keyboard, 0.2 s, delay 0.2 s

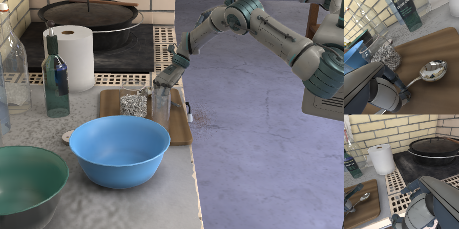R 142 593 1835, -28 73 -62, -85 12 52, 19, tips 15 28 122, 21 95 122, 5 29 74, -8 26 66, -19 29 67. L -13 762 1600, -4 100 3, 72 1 69, 0, tips 21 -42 122, 21 -55 120, 5 -29 74, -13 -86 120, -28 -88 105. Camera 792, 1 46 89, 100 -3 0

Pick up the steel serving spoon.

R> x1 L> a1 r2 thumb -6 -1 -1 index -1 3 -1
